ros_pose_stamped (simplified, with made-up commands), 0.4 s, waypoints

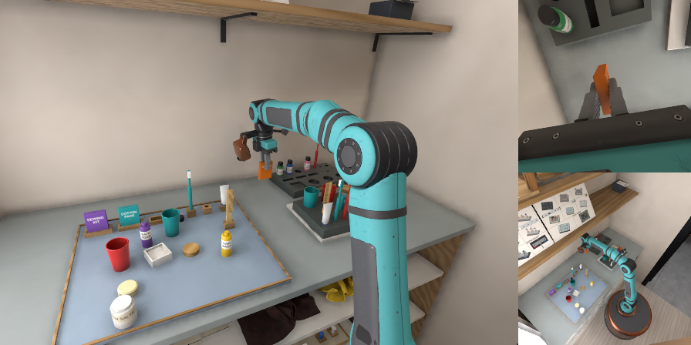R 808 -73 119, 1 -13 -99, -100 -7 0, 15. Camera -88 405 557, 81 -41 -42, -43 -90 5
pose: {position: {x: 0.8076, y: -0.0733, z: 0.1188}, orientation: {x: 0.731, y: -0.679, z: 0.049, w: 0.047}}
gripper: {position: 0.0146}

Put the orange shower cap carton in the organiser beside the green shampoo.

pose: {position: {x: 0.8151, y: -0.1803, z: 0.1104}, orientation: {x: 0.730, y: -0.680, z: 0.051, w: 0.049}}
gripper: {position: 0.0128}
